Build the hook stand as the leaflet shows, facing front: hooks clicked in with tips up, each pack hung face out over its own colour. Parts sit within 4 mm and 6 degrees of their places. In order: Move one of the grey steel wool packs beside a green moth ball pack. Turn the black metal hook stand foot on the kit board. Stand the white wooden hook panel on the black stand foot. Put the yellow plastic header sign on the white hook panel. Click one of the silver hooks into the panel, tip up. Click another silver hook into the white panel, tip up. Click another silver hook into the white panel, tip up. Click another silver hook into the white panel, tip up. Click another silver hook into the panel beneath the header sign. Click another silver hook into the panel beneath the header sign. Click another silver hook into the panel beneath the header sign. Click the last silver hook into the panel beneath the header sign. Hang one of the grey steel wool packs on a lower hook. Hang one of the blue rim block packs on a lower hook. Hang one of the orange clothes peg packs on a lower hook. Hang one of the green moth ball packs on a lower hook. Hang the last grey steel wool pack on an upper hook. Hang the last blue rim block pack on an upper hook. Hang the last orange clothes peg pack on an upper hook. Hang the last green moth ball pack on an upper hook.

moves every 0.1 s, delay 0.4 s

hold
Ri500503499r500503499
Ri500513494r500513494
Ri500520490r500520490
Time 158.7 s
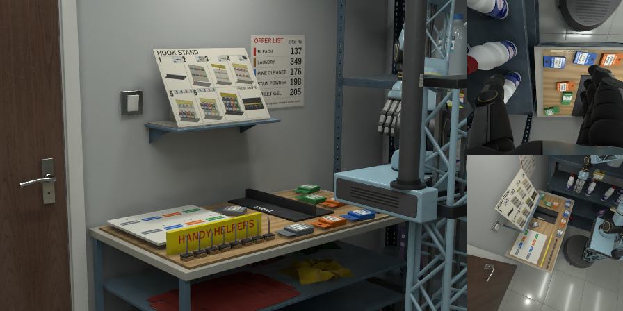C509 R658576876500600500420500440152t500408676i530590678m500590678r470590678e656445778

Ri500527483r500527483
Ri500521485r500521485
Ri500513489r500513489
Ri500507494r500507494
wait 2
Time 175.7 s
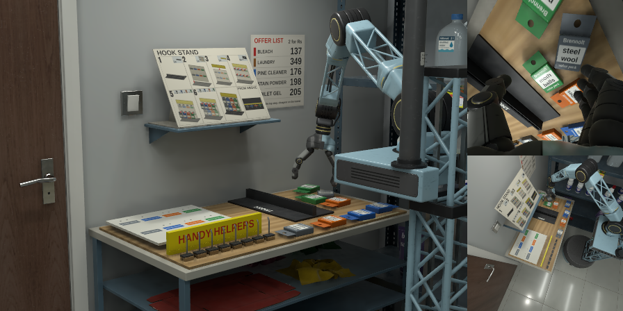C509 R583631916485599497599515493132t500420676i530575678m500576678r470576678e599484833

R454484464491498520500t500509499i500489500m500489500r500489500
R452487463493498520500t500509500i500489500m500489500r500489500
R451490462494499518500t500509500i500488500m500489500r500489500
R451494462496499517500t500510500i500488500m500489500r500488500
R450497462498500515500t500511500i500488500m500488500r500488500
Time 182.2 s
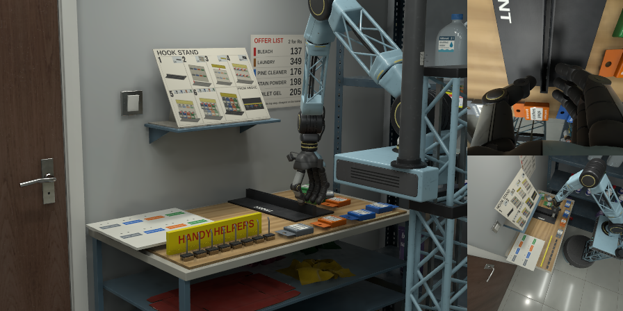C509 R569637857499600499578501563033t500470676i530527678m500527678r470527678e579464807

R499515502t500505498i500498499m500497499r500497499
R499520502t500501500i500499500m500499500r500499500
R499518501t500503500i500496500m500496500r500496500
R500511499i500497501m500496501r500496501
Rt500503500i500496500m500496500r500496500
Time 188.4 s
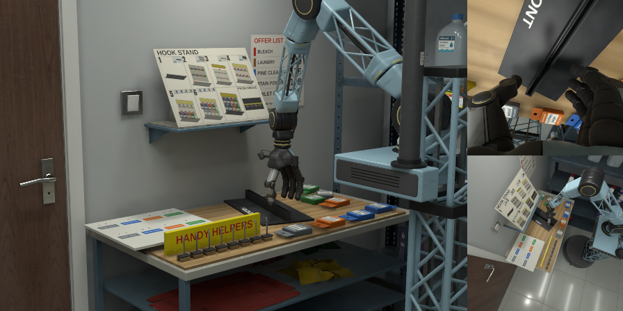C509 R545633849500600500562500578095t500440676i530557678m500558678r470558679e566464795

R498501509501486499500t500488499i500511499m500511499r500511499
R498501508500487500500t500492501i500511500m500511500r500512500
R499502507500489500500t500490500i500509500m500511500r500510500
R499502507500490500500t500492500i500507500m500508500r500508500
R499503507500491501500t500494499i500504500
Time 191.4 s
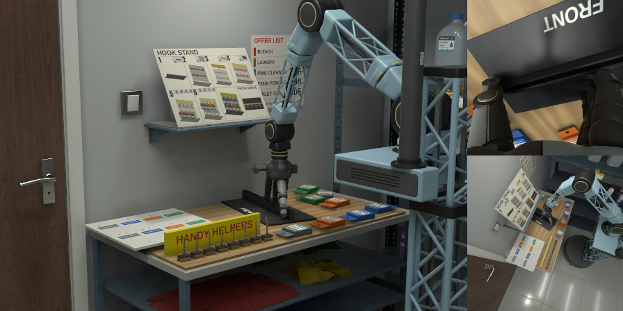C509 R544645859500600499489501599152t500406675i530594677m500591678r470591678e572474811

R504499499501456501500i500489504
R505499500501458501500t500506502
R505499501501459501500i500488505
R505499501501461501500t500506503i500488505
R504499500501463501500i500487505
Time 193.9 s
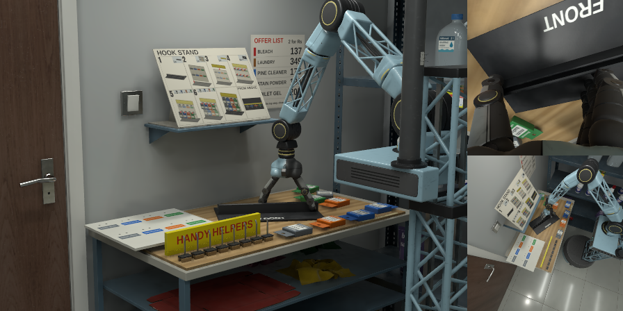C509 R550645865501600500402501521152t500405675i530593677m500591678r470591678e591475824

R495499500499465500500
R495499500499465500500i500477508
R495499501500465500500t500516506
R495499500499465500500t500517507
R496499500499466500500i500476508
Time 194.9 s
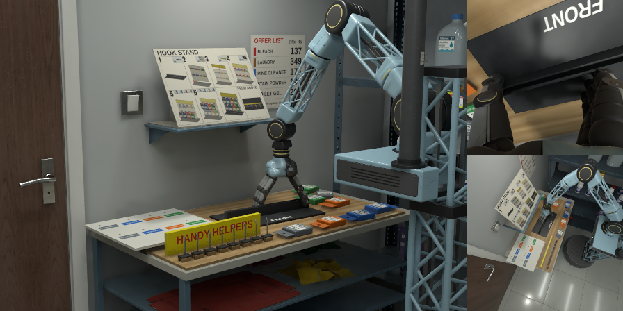C509 R546645868501600500403501474152t500406675i530593677m500591678r470591678e596479828

hold
R500499498499481500500i500473508
R500499499499485500500
R501499500499494501500i500473508
R501496501500503501500i500474507
R502485502500505500500e509491497
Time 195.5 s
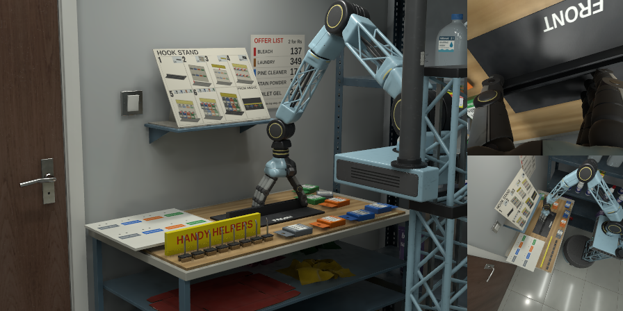C509 R545645868500600500404500471152t500406675i530593677m500591678r470591678e596479828

R502471501500503500500t500507502i500491502e513482492
R506456500501500499500t500501500i500501500
R513449499503498498500t500496499i500508498
R525449499503498496500t500487496i500517495
R539453498502500493500t500487495i500518494
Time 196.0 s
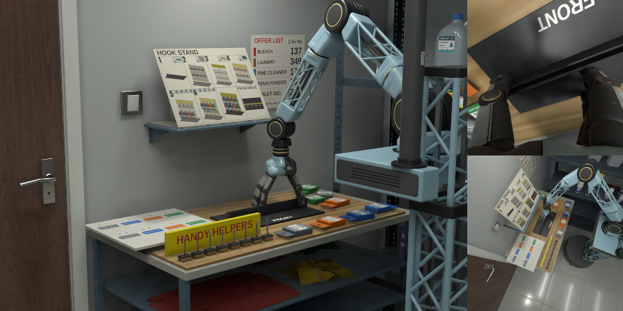C509 R545644868500600500402500480149t500419680i530572684m500591678r470591678e596477827

R551460499501502491500t500489496i500514496
R556467499501504490500t500494497
R560475499500506490500i500504499
R563480498499507490500
R565485499498508490500
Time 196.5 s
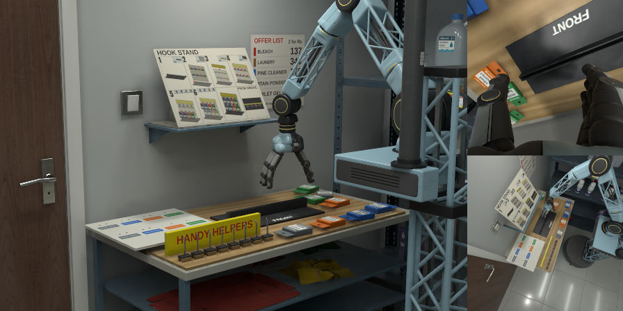C509 R555620868505600504402506481152t500413679i530582681m500591678r470591678e604460815

R566488499498508490500
R566491499498509490500
R566494499497510491500
R566496499497511491500
R566498499496511491500
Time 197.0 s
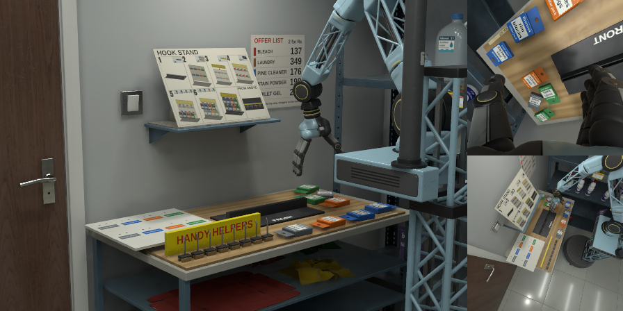C509 R581608867519598504403519488152t500408676i530590678m500591678r470591678e612449805

R567500499496511490500
R566502499495511490500e514509514
R565505500495511490500
R562506500494510490500
R553505500495508491500
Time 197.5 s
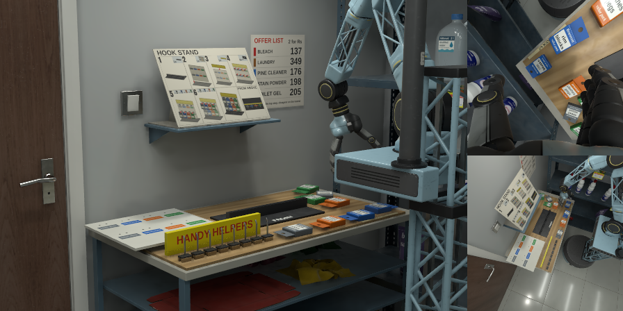C509 R618604866535594494406535504152t500408676i530591678m500591678r470591678e619447804

R541503499496506492500
R524501500498504495500
R509501499
hold
hold
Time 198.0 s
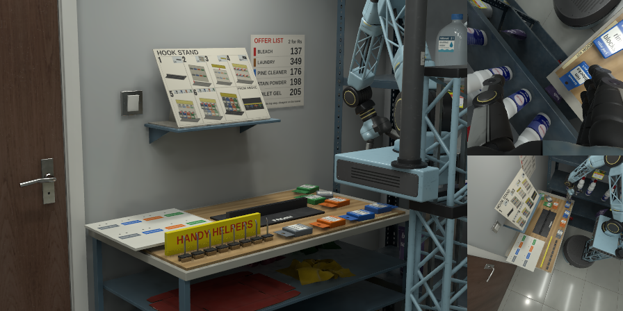C509 R649605865546586479415550516152t500408676i530591678m500591678r470591678e626452812

hold
B500500501
B500500505
B500500512
B500500519
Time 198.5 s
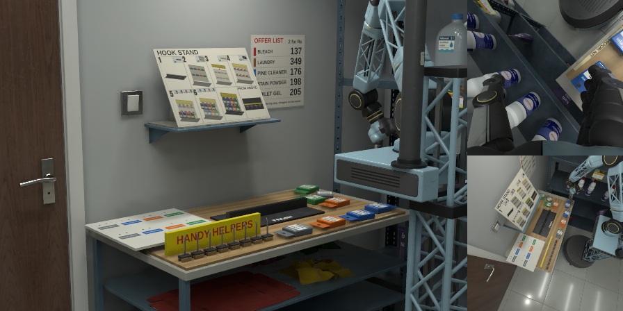C509 R655606865549584475417554518152t500408676i530591678m500591678r470591678e626454814

B500500525
B500500531
R499500500 B500500537
B500500543
B500500549
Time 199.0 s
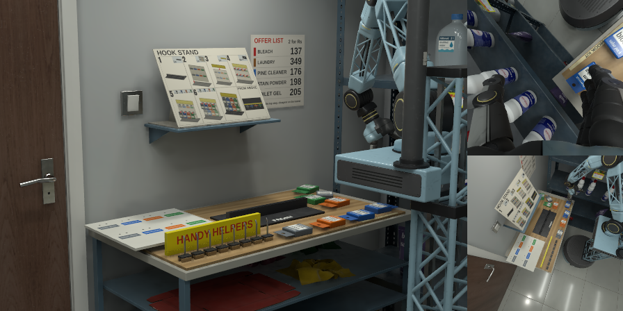C509 R650606865550584477417554515152t500408676i530591678m500591678r470591678e624454814

B500500554
R499499500 B500500559
B500500564
B500500569
B500500572
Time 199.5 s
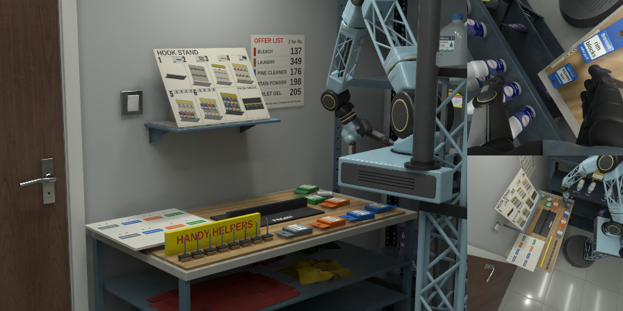C509 R628606865553584485416554503152t500408676i530591678m500591678r470591678e611454810

B500500575
B500500579
B500500582
B500500584
R500500499 B500500585
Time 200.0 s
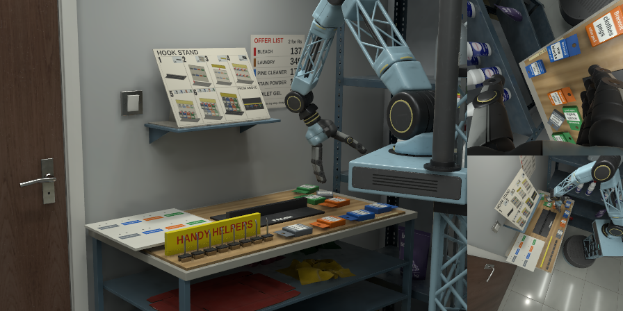C509 R598606858555584496417554485152t500408676i530591678m500591678r470591678e591454801

B500500587
R500500499500499500500 B500500588
B500500588
R500500500 B500500588
B500500587
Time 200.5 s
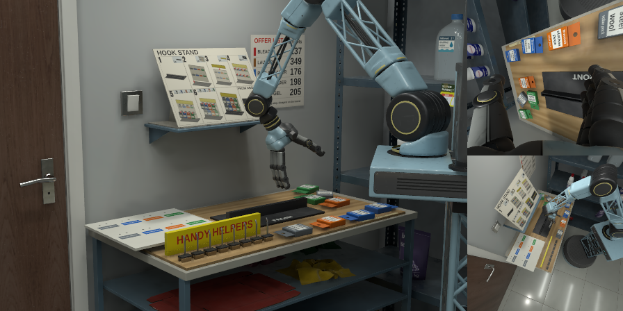C509 R557606837553584513426554460152t500408676i530591678m500591678r470591678e570454782

B500500586
B500500584
B500500582
B500500579
B500500576
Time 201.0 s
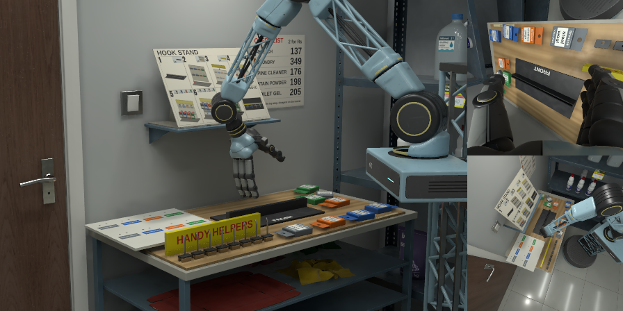C509 R525606805547583529442554439152t500408676i530591678m500591678r470591678e553454757

B500500573
B500500569
B500500565
R500500501 B500500560
B500500555
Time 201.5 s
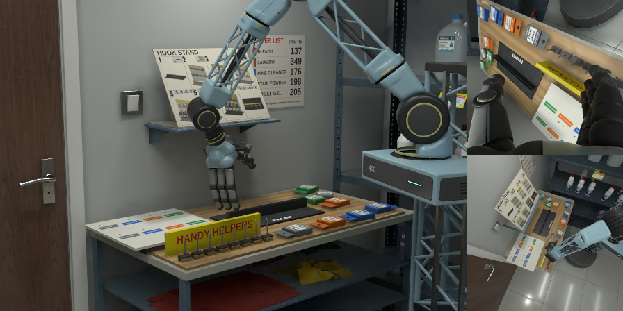C509 R505606769537583541461554425152t500408676i530591678m500591678r470591678e546454730

B500500550
B500500544
B500500539
B500500532
R500500501 B500500526
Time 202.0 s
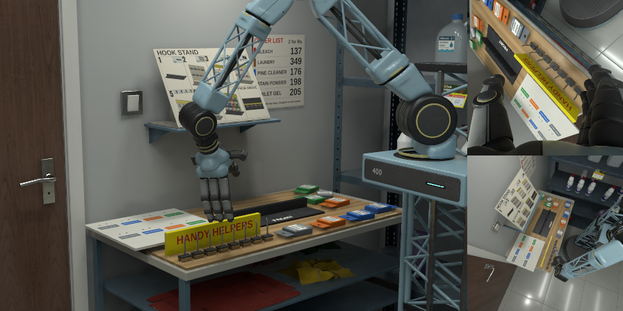C509 R497606739528583548477554419152t500408676i530591678m500591678r470591678e546454709

R500500501500501500500 B500500519
B500500514
R500500501
B502500502
B507500499
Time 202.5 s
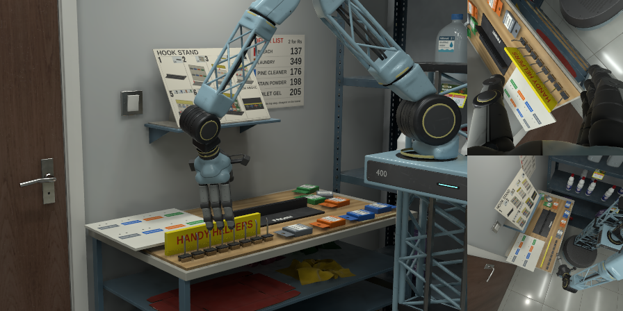C509 R496606722522583551487554417152t500408676i530591678m500591678r470591678e548454696

R500500500 B513500498
B520500497
B527500496
B533500495
B539500494
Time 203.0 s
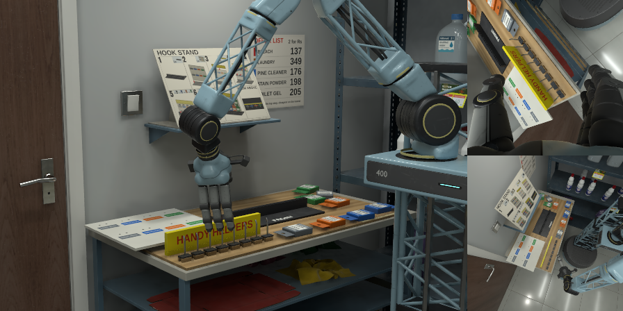C509 R495606719521584551488554417152t500408676i530591678m500591678r470591678e547454693

B545500494
B551500493
B556500492
B560499491
B565499491
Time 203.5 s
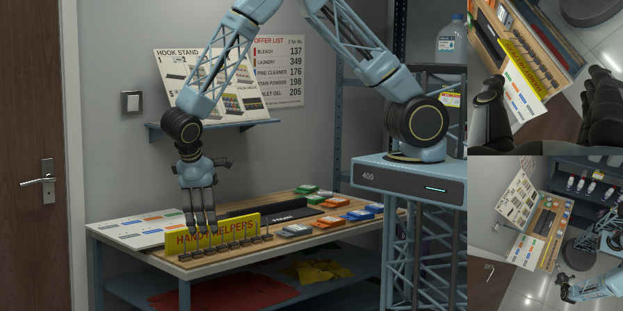C509 R483606711522584550487554417152t500408676i530591678m500591678r470591678e536454685

B569499492
B572500493
B574499491
B577499490
B579499489
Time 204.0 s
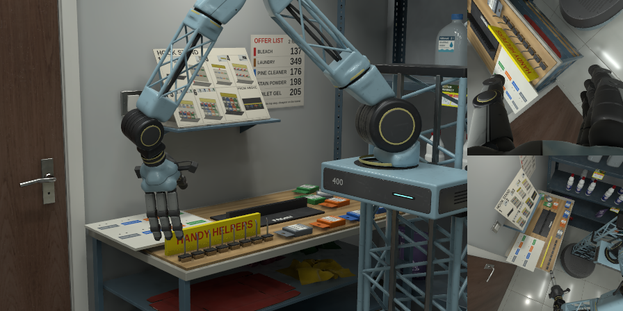C509 R463606698523584550484554417152t500408676i530591678m500591678r470591678e514454671

B580499491
B580499490
B580499490
B580499491
B579499490
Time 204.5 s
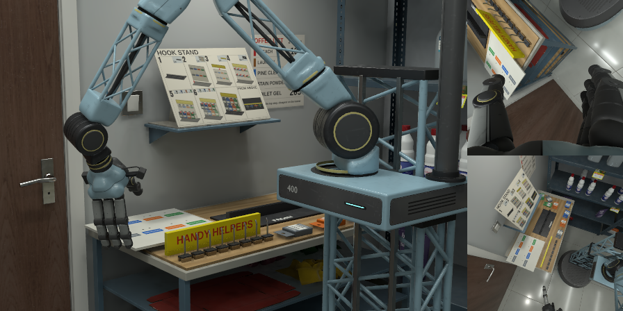C509 R430606678525583549482554418152t500408676i530591678m500591678r470591678e483454651

B577499491
B574499491
B571500492
B568500492
B564500491
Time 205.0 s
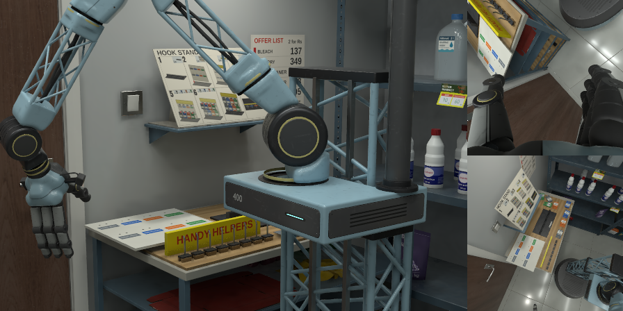C509 R398606661527583548479554418152t500408676i530591678m500591678r470591678e450454631

B560499491
B555500492
B550500494
B545500495
B539500494
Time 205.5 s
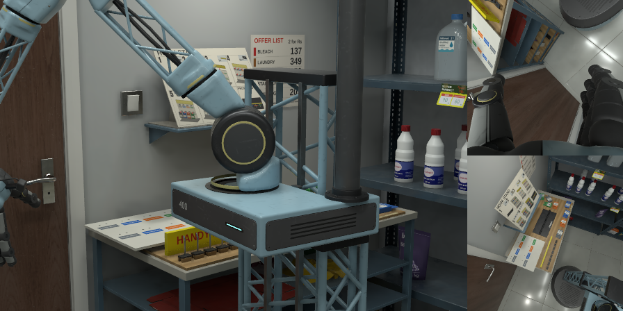C509 R370606646528583547476554419152t500408676i530591678m500591678r470591678e421454615

B533500495
B526500496
B520500497
B513500498
hold
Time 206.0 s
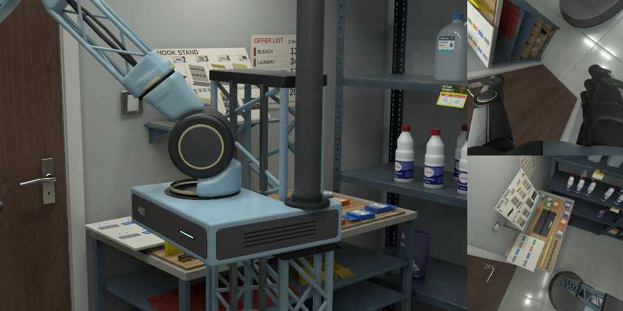C509 R350606637529583547475554420152t500408676i530591678m500591678r470591678e400454604

hold
hold
R505500512504495498500t500503500i500497500m500497500r500497500
R511501525508490494500t500507500i500494500m500493500r500493500
R517502536512484490500t500509500i500491500m500491500r500491500
